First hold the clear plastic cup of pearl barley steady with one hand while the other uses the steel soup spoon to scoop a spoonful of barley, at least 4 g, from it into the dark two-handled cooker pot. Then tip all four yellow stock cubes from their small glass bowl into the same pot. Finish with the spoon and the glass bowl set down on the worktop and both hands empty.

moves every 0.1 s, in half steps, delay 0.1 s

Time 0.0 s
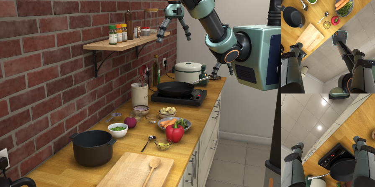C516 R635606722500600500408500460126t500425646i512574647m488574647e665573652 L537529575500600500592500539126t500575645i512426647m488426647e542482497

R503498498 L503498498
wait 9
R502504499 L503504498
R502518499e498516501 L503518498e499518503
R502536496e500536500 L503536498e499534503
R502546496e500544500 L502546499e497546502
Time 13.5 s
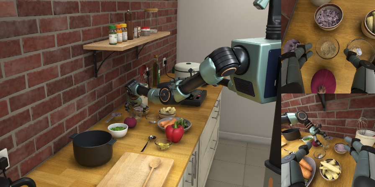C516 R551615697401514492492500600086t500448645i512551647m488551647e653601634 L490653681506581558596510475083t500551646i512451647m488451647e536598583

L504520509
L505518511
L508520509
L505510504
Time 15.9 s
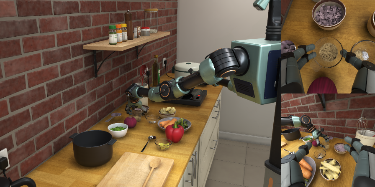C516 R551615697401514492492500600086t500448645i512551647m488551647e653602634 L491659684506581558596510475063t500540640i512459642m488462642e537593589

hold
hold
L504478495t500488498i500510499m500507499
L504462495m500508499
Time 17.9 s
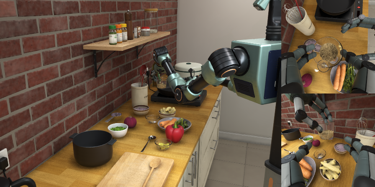C516 R551615697401514492492500600086t500448645i512551647m488551647e653602634 L533605693506582557596510474062t500540640i512460642m488462642e556600597

L587442514
L580454512
L552486506
L520522501
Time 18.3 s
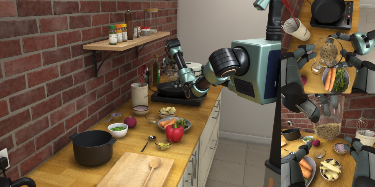C516 R552615697401514492492500600086t500448645i512551647m488551647e653602634 L550594696506581558596511475062t500540640i512460642m488462642e568597603

L501542497
L498542497
L499536496
L503526498
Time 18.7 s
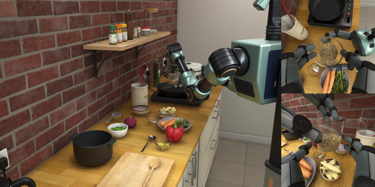C516 R551615697401514492492500600086t500448645i512551647m488551647e653602634 L551603696506581558596511475062t500540640i512460642m488462642e571601602

L503522498
L503520498
Lm500508498
L501504497
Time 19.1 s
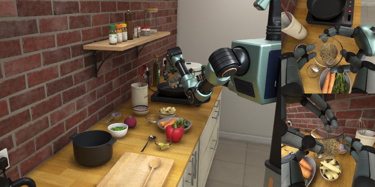C516 R552615697401514492492500600086t500448645i512551647m488551647e653602634 L551608696506581558596511474062t500540640i512460642m488462642e572603600

hold
Rt500510500i500492500m500492500
Rt500513500i500488500m500488500
Ri500488500m500488500
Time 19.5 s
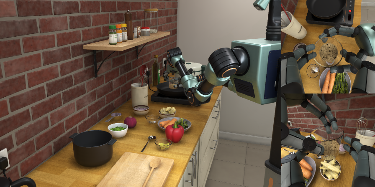C516 R552615697401514492492500600077t500453645i512547647m488547647e653602634 L551608696506581558596511475062t500540640i512460642m488462641e572604599

Rt500506500i500488500m500488500
Rt500504500i500489500m500489500
Rt500505500i500501500m500495500
Rt500504500i500497500
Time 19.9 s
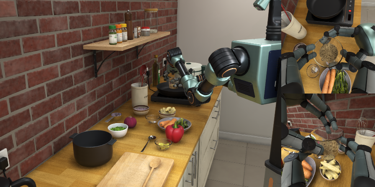C516 R552615697401514492492500600059t500460645i512537647m488535647e653602634 L551608696506581558596511475062t500540640i512460642m488462641e572604599

Rt500509499i500493499m500494499
Rt500514498i500488498m500489498
Rt500515498i500488498
Ri500488498m500489498
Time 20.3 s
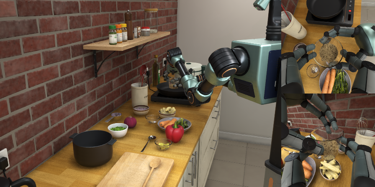C516 R552615697401514492492500600057t500462645i512537647m488535647e653602634 L551608696506581558596511474062t500540640i512460642m488462641e572604599

hold
Rm500488498
hold
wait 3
L499498498
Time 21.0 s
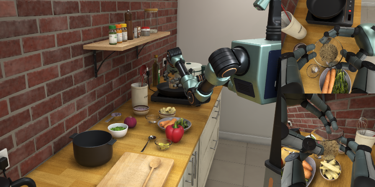C516 R552615697401514491491500600057t500462645i512537647m488535647e653602634 L551608696506581558596511474062t500540640i512460642m488462641e572604599

hold
hold
L500498500
hold
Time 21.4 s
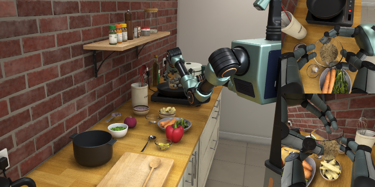C516 R551615697401514492491500600057t500462645i512537647m488535647e653601634 L551608696507581558596511474062t500540640i512460642m488462641e572603599

hold
hold
hold
hold
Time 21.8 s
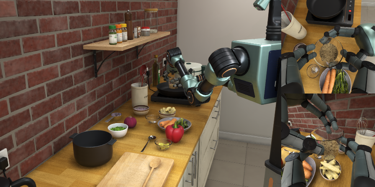C516 R551615697401514492491500600057t500462646i512537647m488535647e653601634 L551608696507581558596511474062t500541640i512460642m488462641e572603599

Lt500489498i500508499m500507499
Lt500496500i500503500m500503500
Lt500500501i500500501m500500501
Lt500502503i500498503m500498503
Lt500502505i500497505m500497505
Lt500503504i500496504m500496505
Lt500505503i500495502m500493503
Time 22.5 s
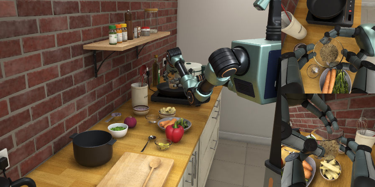C516 R552615697401514491491500600057t500462646i512537647m488535647e653602634 L551608696506581558596511474068t500544643i512457645m488460644e572603599

Lt500504501i500496500
Lm500496500
hold
L502498496
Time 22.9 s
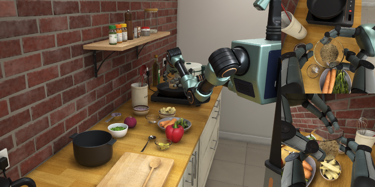C516 R552615697401514492492500600057t500462646i512537647m488535647e653602634 L550608697506581558596511475079t500549646i512452647m488453647e572603599

L502490492m500499500
L501478487
L500466486
L501456483
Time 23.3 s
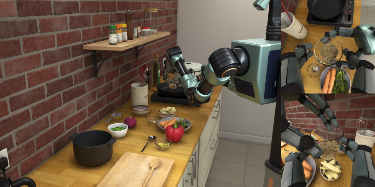C516 R552615697401514492492500600057t500462646i512537647m488535647e653602634 L550606695506581558596511475079t500549646i512452647m488452647e572603599

L498446479
L496440476
L484468455498502501500
L468510427494502502500t500498500i500503500m500502500
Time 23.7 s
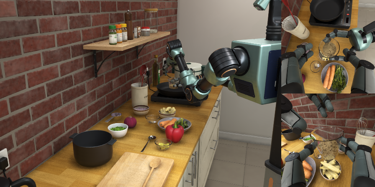C516 R552615697401514492492500600057t500462646i512537647m488535647e653602634 L550595691506581558596511474079t500549646i512452647m488452647e570600601

L455542415494504502500t500491494i500511491m500511491
L450552413494504502500t500489489i500512489m500512489
L451556415492504503500t500490488i500513486m500513486
L453556418492502503500t500489489i500511491m500510491
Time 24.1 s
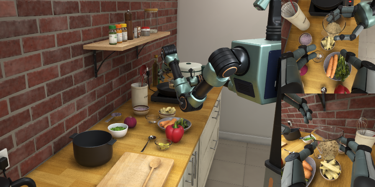C516 R552615697401514492491500600057t500462646i512537647m488535647e653602634 L540604673506583555595511472057t500539638i512464638m488464638e561609590

L453556418491502504500i500510495m500510495
L452556421491502504500i500509498m500509498
L451556420489502502500t500497499m500506499
L450558418489504502500t500497500i500505500m500505500
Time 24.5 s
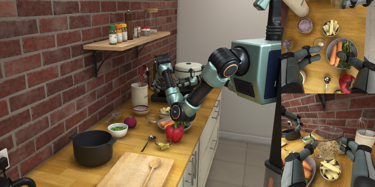C516 R552615697401514492492500600057t500462646i512537647m488535647e653602634 L530616656505587549595512470036t500529629i512476631m488476631e548615572

L451556420489504502500t500494500i500505500m500505500
L452554417489502502500t500494500
L455552417489502502500i500502500
L455552417488502501500t500496500
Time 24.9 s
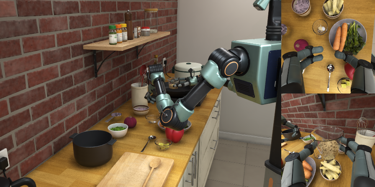C516 R551615696401514492491500600057t500462646i512537647m488535647e653602634 L519629639504591542594511467025t500523630i512481630m488481631e535614549

L456550416488502501500t500501500i500501500
L457550413487502502500t500498499i500503499m500503499
L460550411487502502500t500499500i500501500m500501500
L464550411486502500500t500498500i500499500m500499500
